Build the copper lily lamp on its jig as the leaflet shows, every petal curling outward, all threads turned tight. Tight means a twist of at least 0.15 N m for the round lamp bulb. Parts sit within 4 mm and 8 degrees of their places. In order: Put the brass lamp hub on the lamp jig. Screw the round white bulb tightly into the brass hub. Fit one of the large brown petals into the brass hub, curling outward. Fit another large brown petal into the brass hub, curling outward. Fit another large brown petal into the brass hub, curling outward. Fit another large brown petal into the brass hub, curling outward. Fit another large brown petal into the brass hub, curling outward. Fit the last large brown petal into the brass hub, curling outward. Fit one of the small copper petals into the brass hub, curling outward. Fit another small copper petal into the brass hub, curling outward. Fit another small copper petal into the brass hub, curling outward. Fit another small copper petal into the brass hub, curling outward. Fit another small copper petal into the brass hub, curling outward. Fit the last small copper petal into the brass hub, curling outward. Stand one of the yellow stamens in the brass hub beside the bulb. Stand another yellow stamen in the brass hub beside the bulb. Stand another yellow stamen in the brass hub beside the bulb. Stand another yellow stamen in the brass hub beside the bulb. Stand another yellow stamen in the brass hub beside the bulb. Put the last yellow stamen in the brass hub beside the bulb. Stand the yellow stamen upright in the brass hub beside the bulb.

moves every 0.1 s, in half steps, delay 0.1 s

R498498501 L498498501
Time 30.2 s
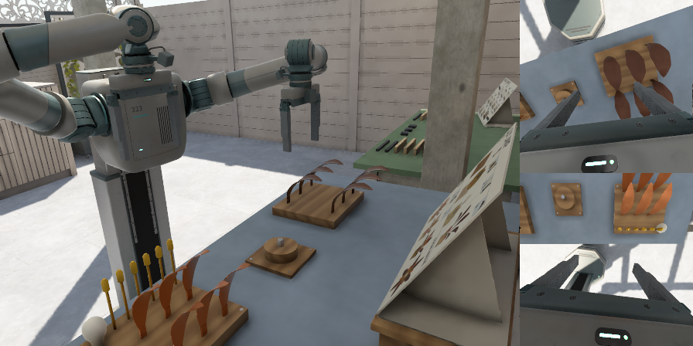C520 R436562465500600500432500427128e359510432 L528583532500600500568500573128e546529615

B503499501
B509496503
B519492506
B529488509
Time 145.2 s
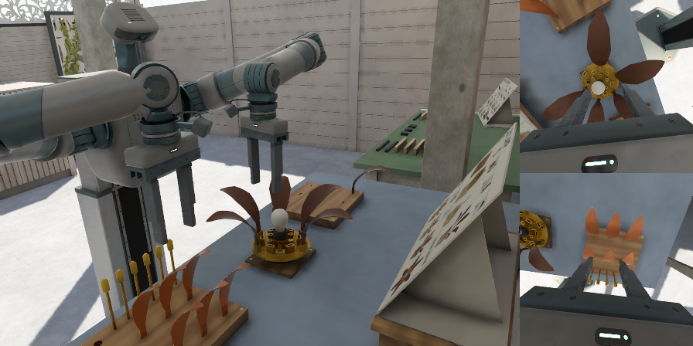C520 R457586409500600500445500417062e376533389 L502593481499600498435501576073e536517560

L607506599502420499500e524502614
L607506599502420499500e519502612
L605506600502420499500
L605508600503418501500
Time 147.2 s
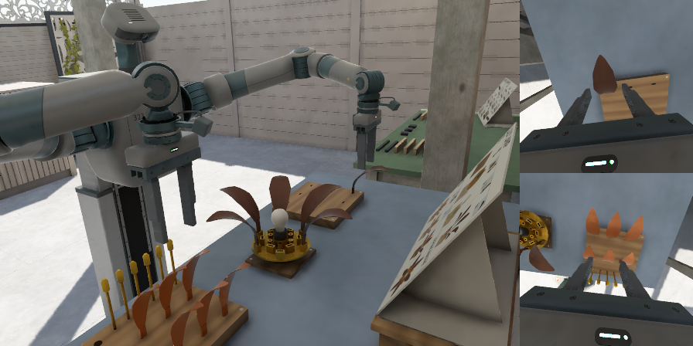C520 R457585409500600500445500417062e376533389 L584611555499600499444499417073e540531627

L498530501
hold
hold
hold
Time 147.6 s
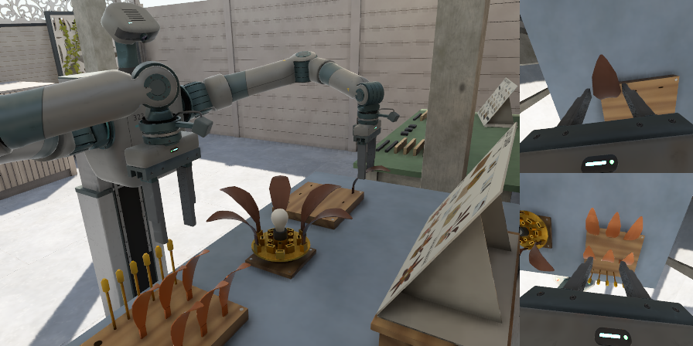C520 R457586409500600500445500417062e376533389 L584618555500600500444500417073e541534627

hold
hold
hold
L497498499
L496498498
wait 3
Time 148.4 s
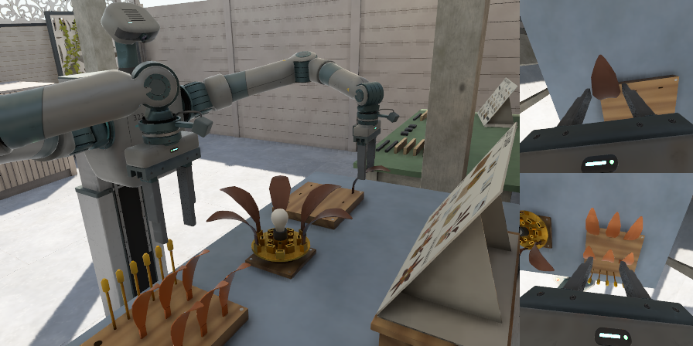C520 R457586409500600500445500417062e376533389 L584619555500600500444500417073e541534627

hold
L498498501500500500460
L498498501500500500460
L498498501500500500460
L498498501500500500490
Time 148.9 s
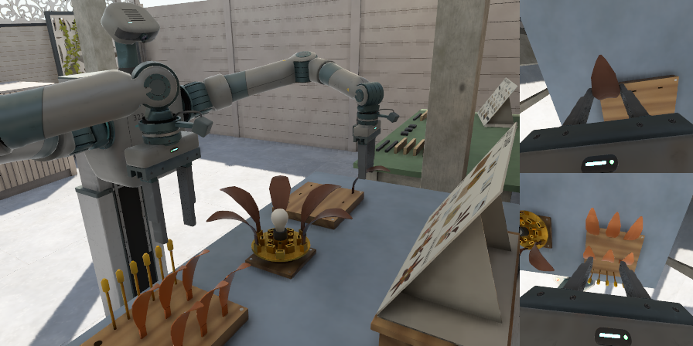C520 R457586409500600500445500417062e376533389 L584619554500600500444500417061e541534627

L498498501500500500490
L498498501500500500490
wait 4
L498472501
L498444501
L495402496500502500500
L488374488500504500500e491446489
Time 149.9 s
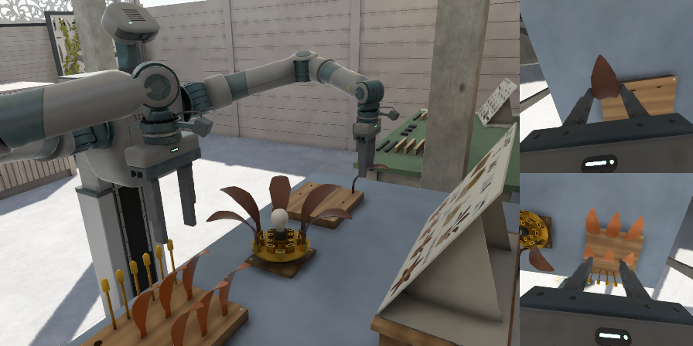C520 R457586409500600500445500417062e376533389 L584615555500600500444500417061e541533627

L475358471500508500500e491436477
L461356451502512499500e492432463
L442372427502520499500e496436447
L428394408500526500500e499440433
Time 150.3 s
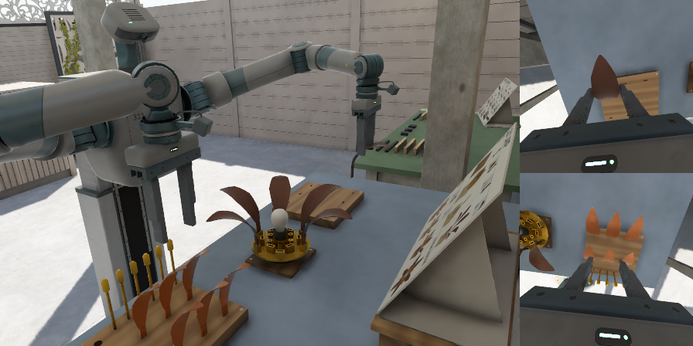C520 R457585409500600500445500417062e376532389 L581595551500600499441500419061e539524625

L415420390500532500500
L409440380500536500500
L405460373500538500500
L402472372498540501500e502470396
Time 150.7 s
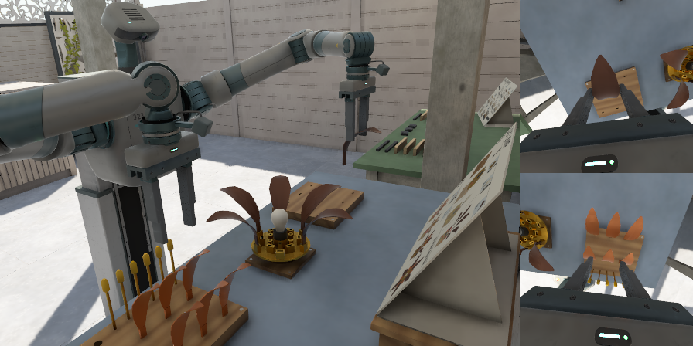C520 R457586409500600500445500417062e376532389 L569580534501600500429501430061e539515614

L401478371498540501500e498472392
L401480371497540499500e495474386
L400480369497538499500e491478381
L401482371497540499500e487482377
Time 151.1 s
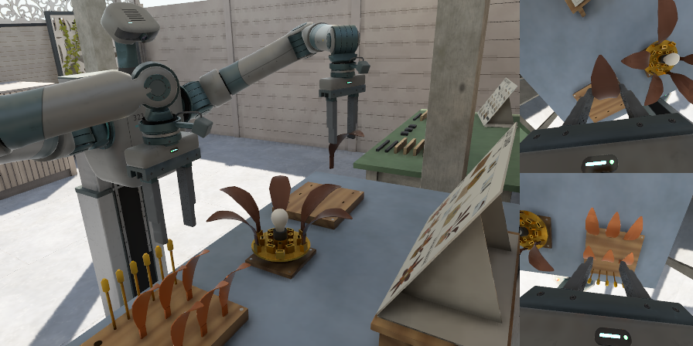C520 R457586409500600500445500417062e376533389 L553576513501600500415501448061e539509597

L401482371498540501500e482486373
L401484371498540501500e476490372
L401482371498540501500e470492369
L401484371497540499500e463496368
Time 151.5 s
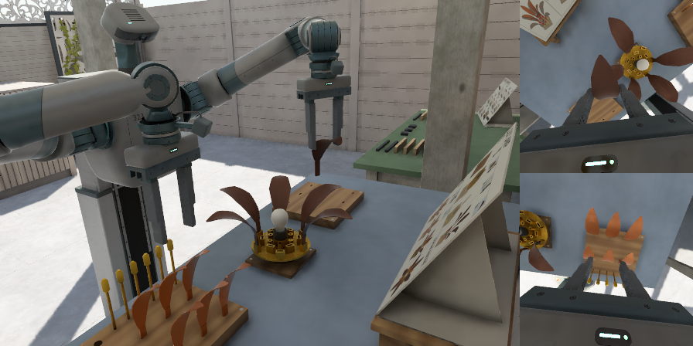C520 R457586409500600500445500417062e376532389 L537573491501600499405501468061e536506577

L401488371496538500500e457500367
L401498371496536500500
L404520376498534501500
L410544382498530501500
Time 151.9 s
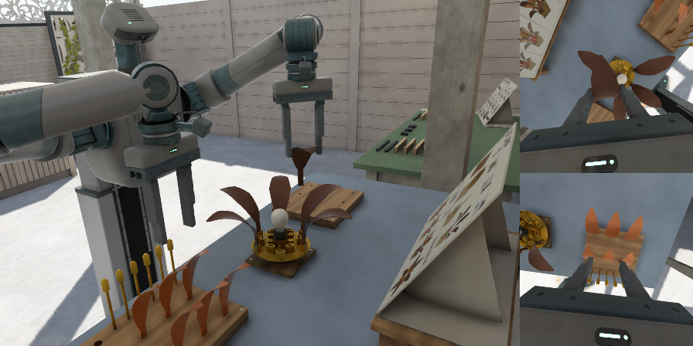C520 R457586409500600500445500417062e376532389 L521571469500600498401500490061e529505556

L424574401497522499500
L440598424497516499500
L462606453497510499500
L478600476
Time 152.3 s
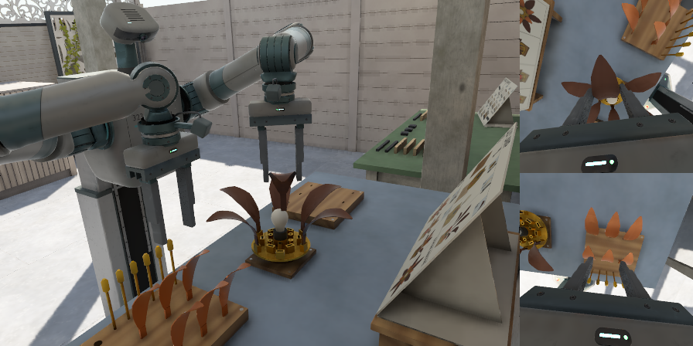C520 R457586409500600500445500417062e376532389 L508581451500600498400500504061e522512537

L490580492
L495558499
L497532502
hold
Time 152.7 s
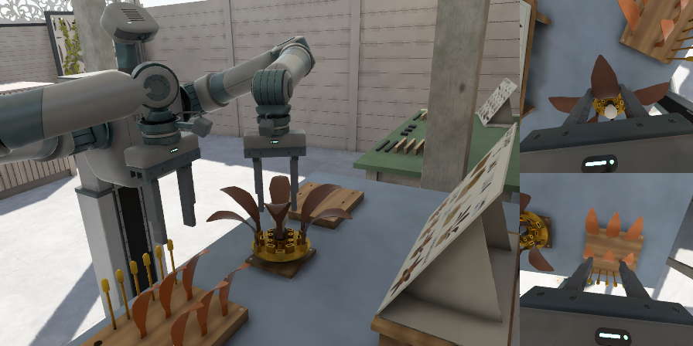C520 R457586409500600500445500417062e376532389 L506596448500600497400500506061e523519533

L499504503
hold
hold
hold
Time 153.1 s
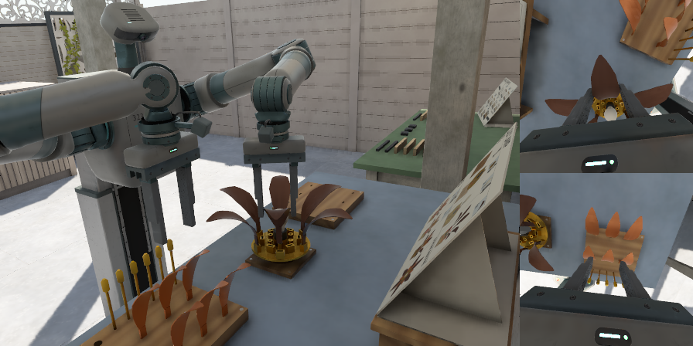C520 R457586409500600500445500417062e376532389 L505598448500600497400500506061e523521533

hold
hold
L500496504
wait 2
L499500505e497496499
L498504504498502501500
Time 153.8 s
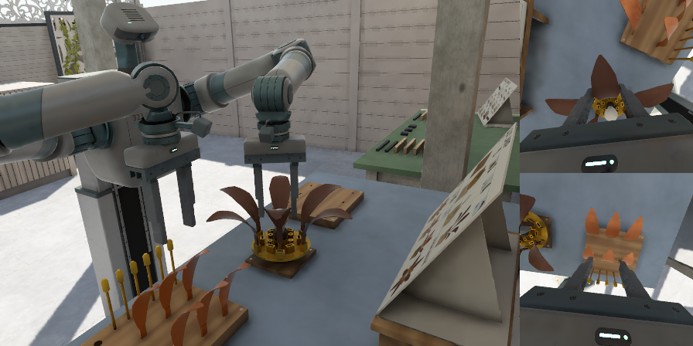C520 R457586409500600500445500417062e376532389 L506598448500600497400500506061e523521533

L498508504496502500500
L498510504
L498512504
L498512504
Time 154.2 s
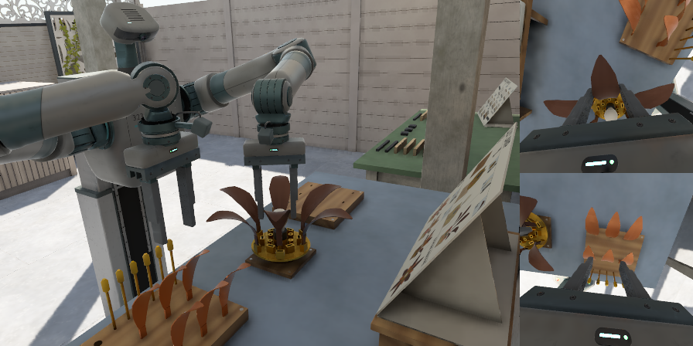C520 R457586409500600500445500417062e376532389 L505600448500600496400500507061e524520534

L498512504
L499512503
L499512503
L499512503
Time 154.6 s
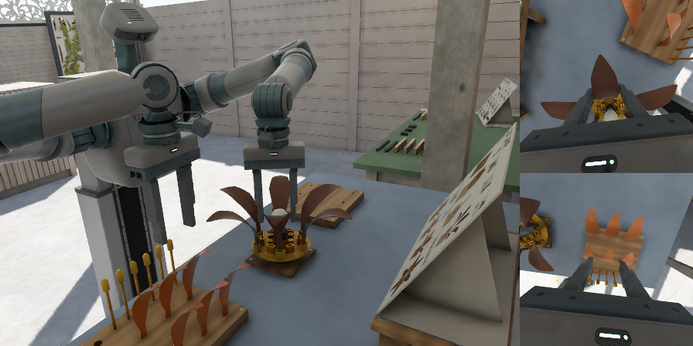C520 R457586409500600500445500417062e376532389 L505602448500600496400500507061e524521534

L499512503
L499512503
L499512503
L498512504
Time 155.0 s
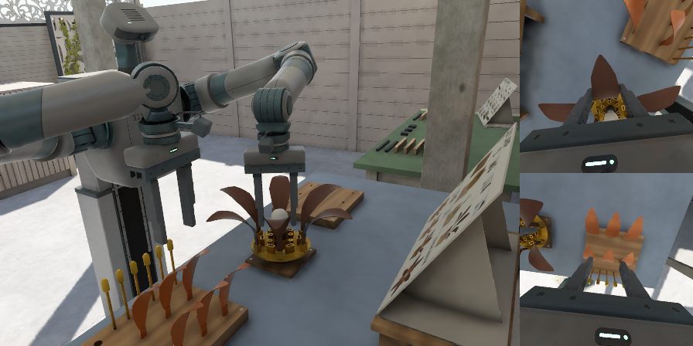C520 R457586409500600500445500417062e376532389 L505604448500600496400500507061e524523533

L498512504
L498512504
L499512503
L499510503
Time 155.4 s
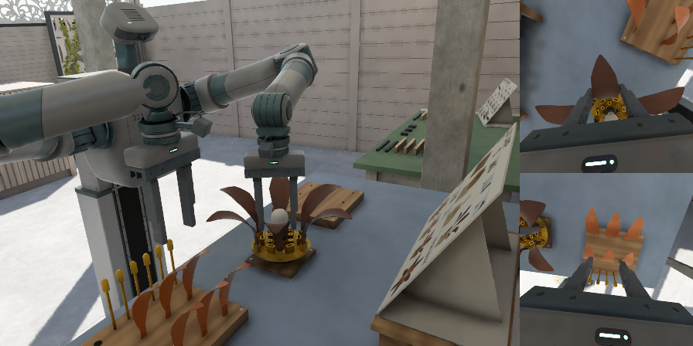C520 R457586409500600500445500417062e376532389 L505607448500600496400500507061e525524533

L499508503
hold
hold
hold
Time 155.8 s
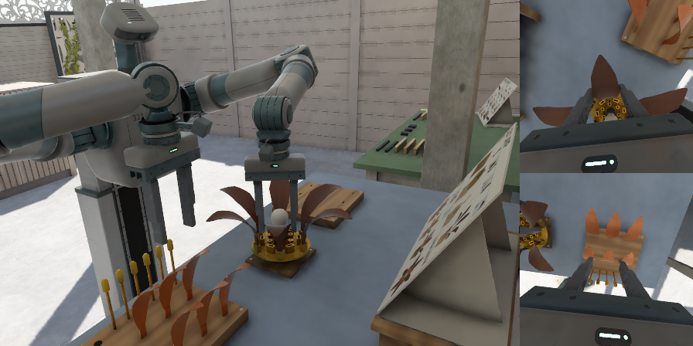C520 R457586409500600500445500417062e376532389 L505608448500600496400500507061e525525533

hold
L498498504500500500512
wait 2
L499498503
hold
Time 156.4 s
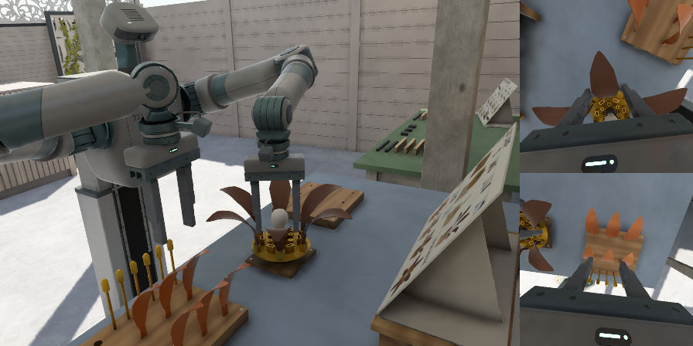C520 R457586409500600500445500417062e376532389 L505608448500600496400500507073e525525533

hold
R501510521500500500492 L499474503
R501526541 L501448506
R504550568 L511418526
R506570583 L522404552
R505590579 L539416588
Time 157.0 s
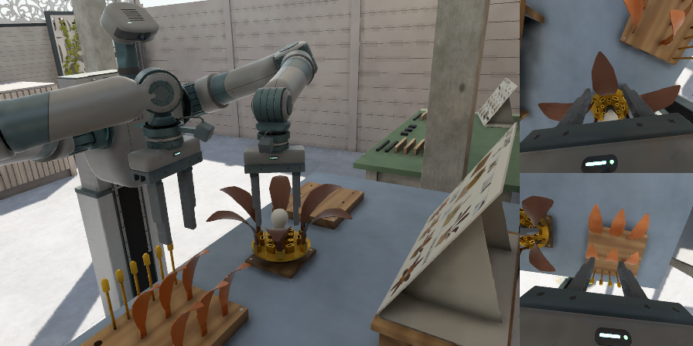C520 R457590414500600500445500417054e377533388 L505602449500600496400500507073e525522534

R506602564e527538495 L551436619
R503600540e519538496 L559460637
R501588521 L565476646503500501500
R498568508 L564484648e545490636
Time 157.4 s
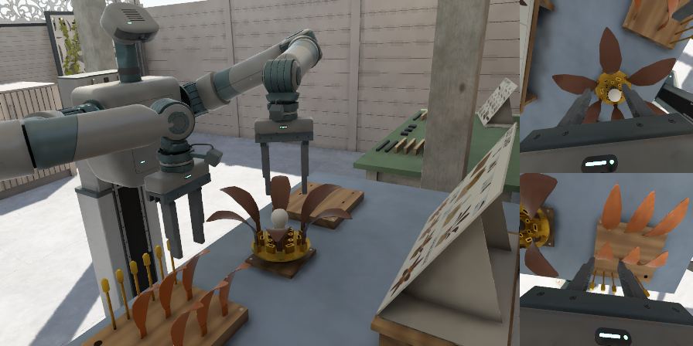C520 R459605424500600500445500417054e382539388 L513591465500600495400500507073e532514551

R498548504 L565490650504500500500e539494638
R498528504 L565490650504500500500e531498640
L566492652
L567492653505500501500
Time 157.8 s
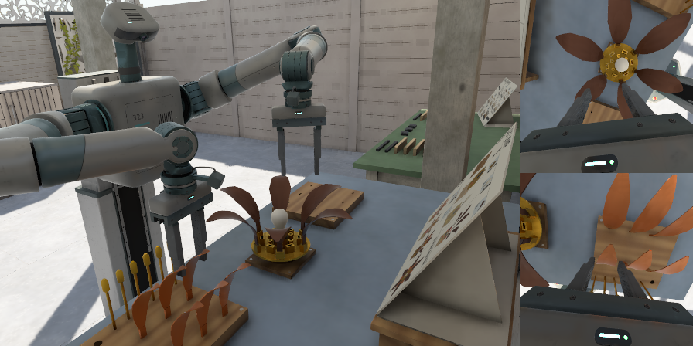C520 R458615425500600500444500417054e382543387 L524588489500600496400501507073e539513575

L566492652
L565490650505500501500e503518641
L565490650e495520639
L562490645504500500500e489522633
